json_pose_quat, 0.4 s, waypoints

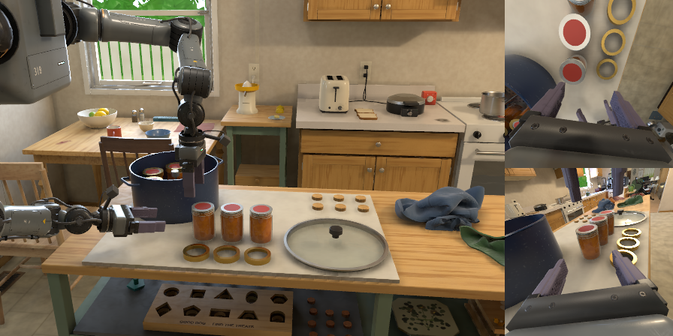R 290 65 99, 90 39 -21, 40 -92 0, 84. L 399 78 194, 0 1 -100, -17 -99 -1, 85. Base. Camera 536 -1072 665, 2 94 -34, 100 -2 0
{"right": {"position": [0.290, 0.065, 0.099], "rotation": [0.129, -0.761, -0.160, -0.615], "gripper": 0.084}, "left": {"position": [0.399, 0.078, 0.194], "rotation": [0.004, -0.996, 0.086, 0.003], "gripper": 0.085}, "base": [0.000, 0.000, 0.000]}

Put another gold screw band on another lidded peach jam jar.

{"right": {"rotation": [0.130, -0.761, -0.160, -0.615]}, "left": {"position": [0.404, 0.018, 0.108], "rotation": [0.000, -0.998, -0.057, 0.002]}}
